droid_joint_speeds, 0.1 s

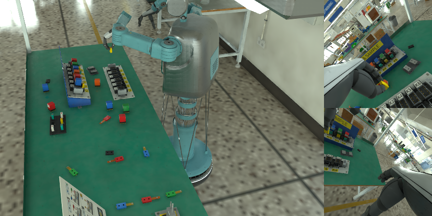R joints 62 74 -36 131 67 -87 49, 441 -321 1076, 0 0 -100, 100 0 0, 96, tips 15 -11 123, 21 104 124, 4 105 125. L joints 101 0 -92 74 61 -106 114, 554 15 1031, 0 -1 -100, -71 -71 1, 8, tips 15 -35 124, 21 -58 125, 4 -58 125. Torso joints 310. Base. Camera -488 1731 1993, 29 -75 -59, -92 -38 3

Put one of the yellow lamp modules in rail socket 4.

[0.00, -0.02, -0.01, -0.02, -0.01, 0.00, -0.01, 0.00, 0.000, 0.000, 0.000, 0.000, 0.000, 0.000, 0.000, 0.000, 0.000, 0.00, -0.01, 0.00, -0.02, 0.00, 0.01, -0.02, 1.00, 0.000, 0.000, 0.000, 0.000, 0.000, 0.000, 0.000, 0.000, 0.000, 0.000, -0.078, -0.038, -0.29]
